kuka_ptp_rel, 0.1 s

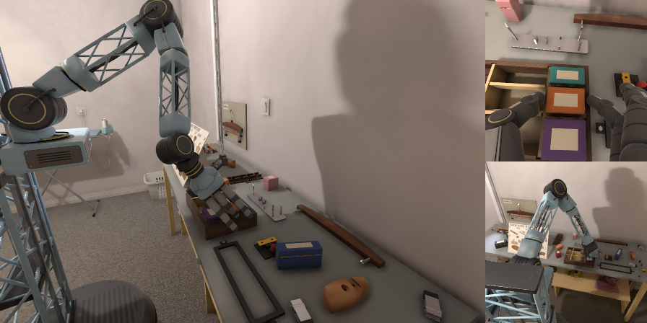R joints 10 54 -41 127 121 54 -51, 567 -365 75, 57 -5 -82, -7 -100 1, 78, tips 0 -52 176, 30 104 172, 0 49 178, -30 103 171. Torso joints 596. Camera 251 -1014 463, 48 83 -30, 86 -51 -2

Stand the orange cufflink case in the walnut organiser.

PTP_REL {A1 -0.71, A2 -0.84, A3 -0.91, A4 0.09, A5 -1.13, A6 -0.22, A7 1.19}
GRIP(76.8)
SET_thumb({thumb_x 0.0, thumb_y 1.0, thumb_z -1.0})
SET_index({index_x 0.0, index_y 21.1, index_z -15.1})
SET_middle({middle_x 0.0, middle_y -2.7, middle_z -0.7})
SET_ring({ring_x 0.0, ring_y 22.4, ring_z -15.4})
SET_torso({t1 -1.2})
